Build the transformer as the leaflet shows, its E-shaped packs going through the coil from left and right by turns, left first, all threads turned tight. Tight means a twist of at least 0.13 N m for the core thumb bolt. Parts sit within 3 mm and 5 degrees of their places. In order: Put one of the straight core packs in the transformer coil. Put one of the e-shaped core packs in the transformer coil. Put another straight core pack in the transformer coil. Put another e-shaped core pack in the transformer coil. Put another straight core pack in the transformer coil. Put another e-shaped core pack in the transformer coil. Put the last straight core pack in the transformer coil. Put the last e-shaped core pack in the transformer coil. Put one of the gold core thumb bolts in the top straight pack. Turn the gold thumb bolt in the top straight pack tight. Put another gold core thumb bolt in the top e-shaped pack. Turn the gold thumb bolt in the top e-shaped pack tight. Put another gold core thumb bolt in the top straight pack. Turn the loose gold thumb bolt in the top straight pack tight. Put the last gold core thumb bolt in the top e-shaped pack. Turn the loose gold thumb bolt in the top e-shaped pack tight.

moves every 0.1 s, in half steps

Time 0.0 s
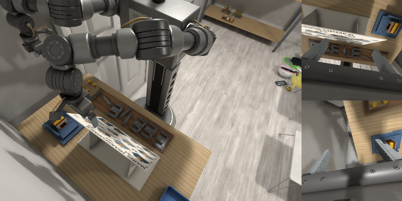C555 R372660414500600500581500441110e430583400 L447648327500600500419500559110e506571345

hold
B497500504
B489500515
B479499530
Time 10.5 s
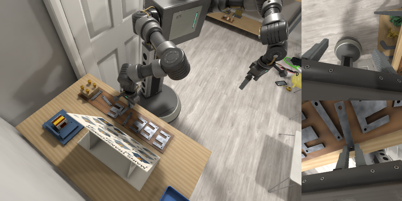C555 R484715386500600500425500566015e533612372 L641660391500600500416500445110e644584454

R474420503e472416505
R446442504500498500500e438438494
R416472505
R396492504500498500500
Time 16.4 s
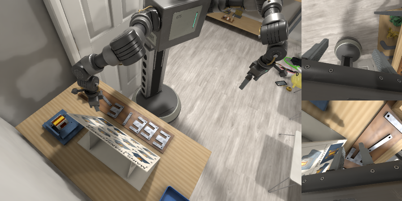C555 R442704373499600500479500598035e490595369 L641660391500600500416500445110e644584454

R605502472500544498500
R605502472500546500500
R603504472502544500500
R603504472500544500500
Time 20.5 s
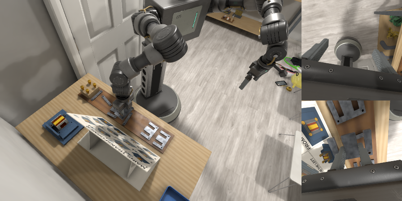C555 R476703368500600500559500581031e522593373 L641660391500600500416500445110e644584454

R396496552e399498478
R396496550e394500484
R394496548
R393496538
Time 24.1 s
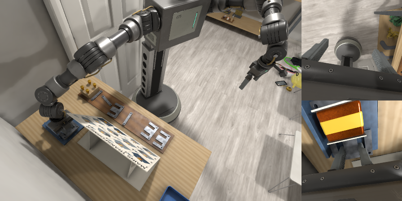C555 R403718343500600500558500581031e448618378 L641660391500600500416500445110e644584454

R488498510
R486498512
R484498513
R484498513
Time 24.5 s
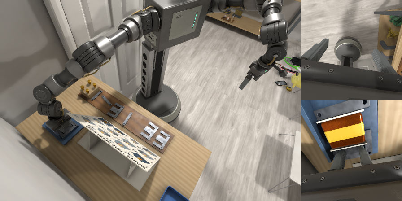C555 R400718345500600500558500581031e446618380 L641660391500600500416500445110e644584454

R486498512
R490498508
hold
R498498502
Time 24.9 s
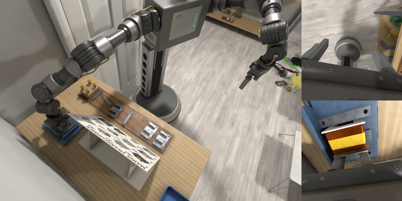C555 R398718347500600500558500581031e445619381 L641660391500600500416500445110e644584454

hold
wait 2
R502498500500500500510
R502498500500500500506
hold
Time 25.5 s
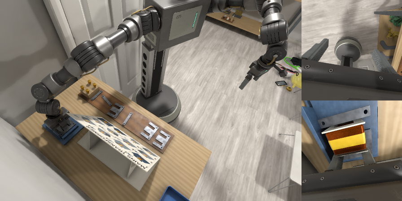C555 R398718347500600500558500581040e445619381 L641660391500600500416500445110e644584454

R500500502
hold
hold
R500494500
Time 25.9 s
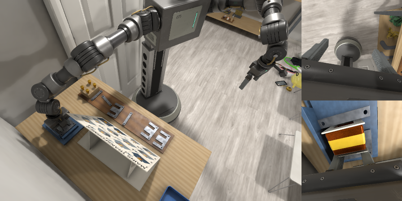C555 R398718347500600500558500581037e445619381 L641660391500600500416500445110e644584454

R500482500
R504478498
R514484492496500498500
R529492481494500494500
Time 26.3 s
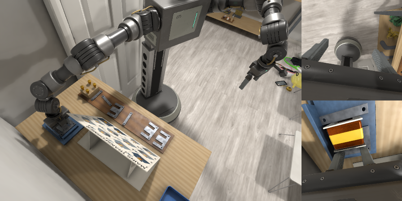C555 R400715346501600498558500581037e446616380 L641660391500600500416500445110e644584454

R545498468494500492500
R543506469496500492500
R525516485
R504518498
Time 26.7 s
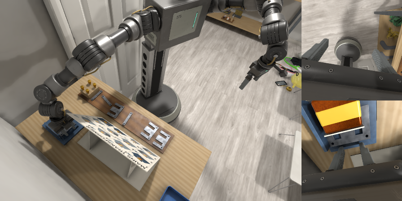C555 R406717341506600497558500581037e447616379 L641660391500600500416500445110e644584454

R490510508500500502500
R482502513502500504500
R479500515506500506500
R479500515506500508500
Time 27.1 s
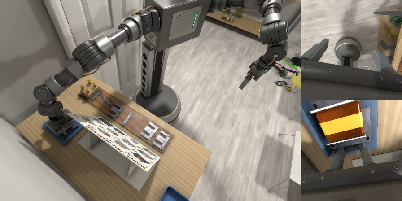C555 R403718344502600499558500581037e447617379 L641660391500600500416500445110e644584454

R484500511504500506500
R490500508502500504500
R494500506
R496500504
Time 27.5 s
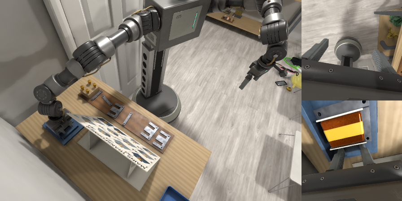C555 R401718345500600500558500581037e447618379 L641660391500600500416500445110e644584454

hold
hold
hold
R504478498
R508456496
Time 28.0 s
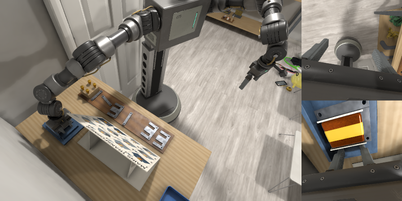C555 R401717345500600500558500581037e447617379 L641660391500600500416500445110e644584454

R508436494
R508430504500496500497
R519448531500482500500
R534476563500468500500
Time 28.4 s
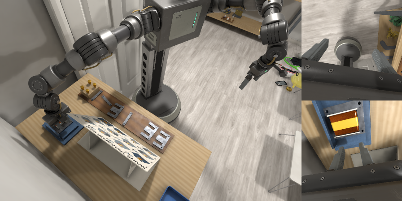C555 R403704347500600500554500584034e452607378 L641660391500600500416500445110e644584454

R545492588502456500497
R553498598502448500493e577500467
R561502600502444500500
R567504594500442500500
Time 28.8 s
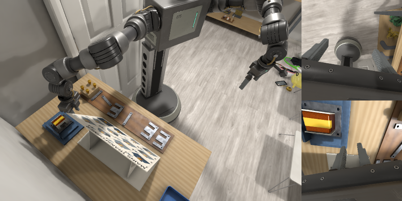C555 R414703366499600500522500598027e468605371 L641660391500600500416500445110e644584454

R579504579502440498500
R592504563502438498497
R607506544502436498500
R615506526502438500500
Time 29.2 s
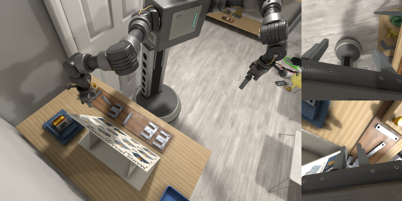C555 R432704379500600499479501598024e485607367 L641660391500600500416500445110e644584454

R616506508502442500500
R614504500502446498500
R614504494502448498500
R616504494500446498500
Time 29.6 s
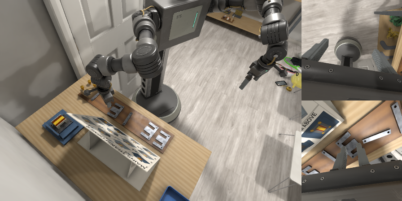C555 R456705379500600500442500582024e508608366 L641660391500600500416500445110e644584454

R616504494500446500500
R614506494500448500500
R604526494500452500500
R586546495500460498500e581536527
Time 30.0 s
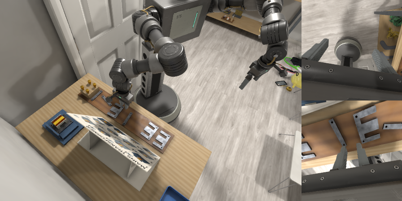C555 R479707378499600500416500555024e532610372 L641660391500600500416500445110e644584454

R552560498500474498500e548548514
R520558497e514546500
R502536498500498500500
hold
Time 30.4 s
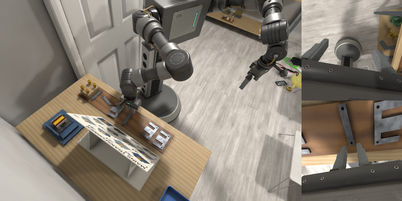C555 R486718377500600500411500545024e538619374 L641660391500600500416500445110e644583454

hold
hold
hold
hold
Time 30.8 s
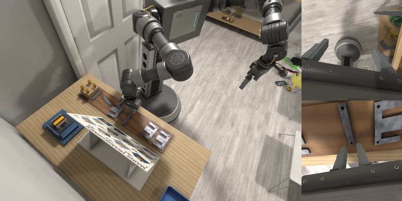C555 R486718377500600500411500545024e538619374 L641660391500600500416500445110e644583454

R500514500
R500524500
R500528502
R500522500
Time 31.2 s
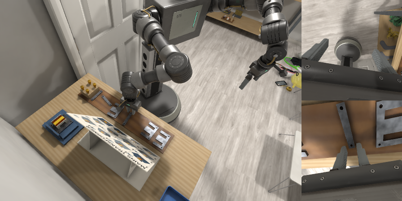C555 R486722377500600500411500545024e538622374 L641660391500600500416500445110e644583454

R500518500
R500510500
hold
R500502500
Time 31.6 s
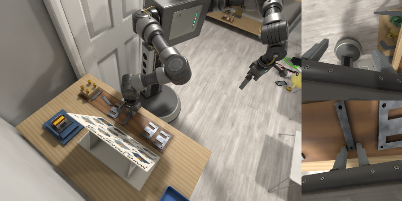C555 R486725377500600500411500545024e538625374 L641660391500600500416500445110e644583454

R500500500500498500475
hold
hold
hold
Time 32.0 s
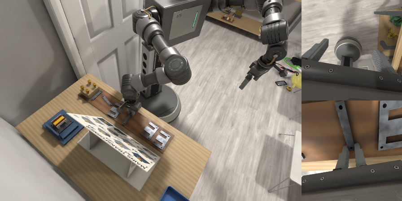C555 R486725377500600500410500544015e538625374 L641660391500600500416500445110e644583454

hold
hold
R500496500
R500478500
R500456500
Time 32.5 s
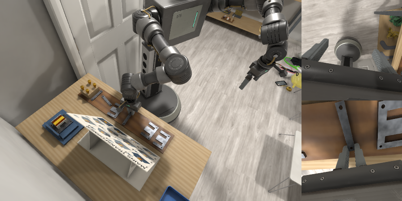C555 R486723377500600500410500544015e538624374 L641660391500600500416500445110e644583454

R500430502
R496416504
R476418509500502500500
R449434518500504500500
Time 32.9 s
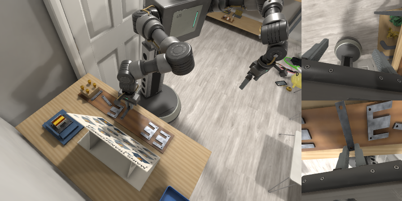C555 R483706378500600500411500545015e537610374 L641660391500600500416500445110e644583454

R421462527e413460475
R401488533500504500500
R391500536502506500500
R391500532500506500500
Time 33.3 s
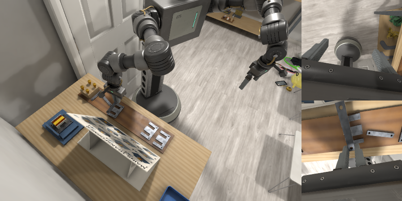C555 R462703385500600500412500548015e516605368 L641660391500600500416500445110e644584454

R391498524500506500500
R392498512500506500500
R390498494500506502500
R391500476500506502500
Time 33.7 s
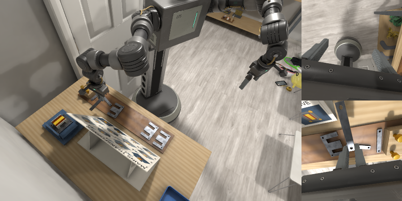C555 R440703386500600500414500552015e492606366 L641660391500600500416500445110e644584454

R399500456500506502500
R408500441498506502500
R416498427498506502500
R423498421498506500500
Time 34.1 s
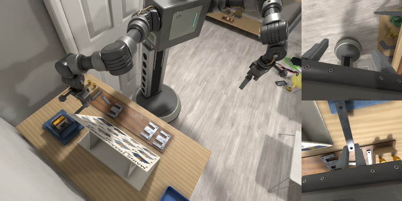C555 R421703374500600501417500555015e477608368 L641660391500600500416500445110e644584454

R425498417498506500500
R429498417
R442498432498504502500
R462498451
